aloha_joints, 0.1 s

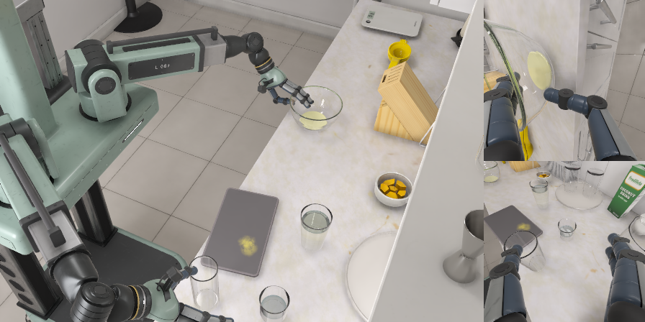R joints 29 95 86 55 -85 3, 616 -254 1086, 51 65 -57, 82 -56 9, 126, tips 0 -75 146, 12 74 147, -12 74 147. L joints 52 82 56 35 -64 -68, 486 532 924, 61 -5 -79, -79 7 -61, 42, tips 0 -18 124, 12 -77 145, -12 -77 145. Torso joints 671. Camera 891 -668 2018, -29 61 -73, 90 44 0
[0.916, 1.438, 0.056, 0.609, -1.126, -1.181, 0.33, 0.000, -0.018, 0.124, 0.012, -0.077, 0.145, -0.012, -0.077, 0.145, 0.500, 1.658, 0.086, 0.952, -1.484, 0.053, 1.00, 0.000, -0.075, 0.146, 0.012, 0.074, 0.147, -0.012, 0.074, 0.147, 0.671]

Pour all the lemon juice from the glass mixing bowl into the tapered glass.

[0.915, 1.438, 0.056, 0.608, -1.124, -1.181, 0.34, 0.000, -0.017, 0.126, 0.012, -0.077, 0.146, -0.012, -0.077, 0.146, 0.500, 1.658, 0.086, 0.953, -1.484, 0.053, 1.00, 0.000, -0.075, 0.146, 0.012, 0.074, 0.147, -0.012, 0.074, 0.147, 0.671]
